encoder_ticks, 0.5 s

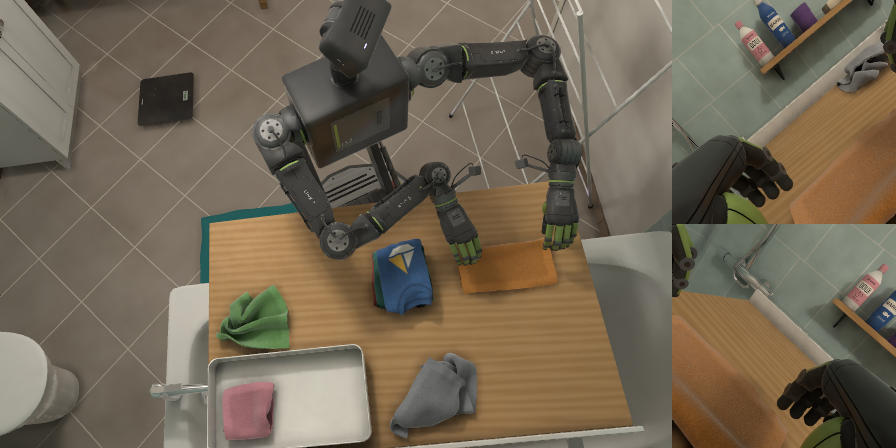R joints 75 -3 -88 101 16 -104 92, 474 120 918, 38 0 -93, 93 -1 38, 56, tips 15 12 124, 21 82 126, 4 83 125, -12 83 121, -27 85 109. L joints 42 75 -47 103 95 -25 -18, 539 315 919, 39 -24 -89, -76 46 -46, 46, tips 15 -16 124, 21 -77 125, 4 -77 125, -13 -77 122, -28 -79 110. Torso joints 360. Base. Camera 805 -252 2248, -38 6 -92, 41 90 -11
2896,2019,1052,3195,2225,864,3090,56,15,12,124,21,82,126,4,83,125,-12,83,121,-27,85,109,2526,2901,1515,3222,3126,1758,1840,46,15,-16,124,21,-77,125,4,-77,125,-13,-77,122,-28,-79,110,360,0,0,2048

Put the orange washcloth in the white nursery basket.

2930,2067,1092,3173,2338,1053,2931,56,15,12,124,21,82,125,4,83,125,-13,82,122,-28,85,109,2552,2915,1533,3225,3154,1698,1831,46,15,-16,124,21,-77,125,4,-78,125,-13,-78,122,-28,-79,110,361,0,0,2048
